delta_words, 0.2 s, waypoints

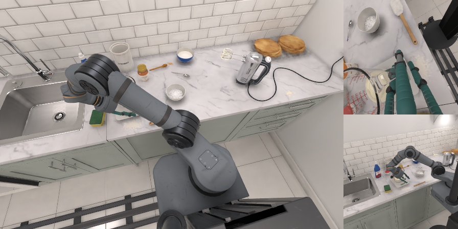R -198 660 427, 58 78 25, 48 -8 -87, 48. Base. Camera 1638, 0 86 51, 100 0 0

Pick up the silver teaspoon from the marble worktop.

R tipaway 0
